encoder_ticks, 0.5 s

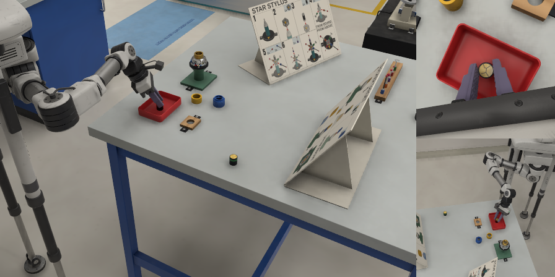R joints 104 99 -84 135 -106 77 70, 599 -259 38, 39 -28 -88, -58 -81 0, 24. Torso joints 581. Base. Camera -259 -1387 978, 55 56 -62, 72 -70 1
3235,3169,1094,3585,839,2929,2847,24,581,0,0,2048

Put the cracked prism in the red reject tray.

3234,3171,1094,3585,840,2931,2847,39,581,0,0,2048
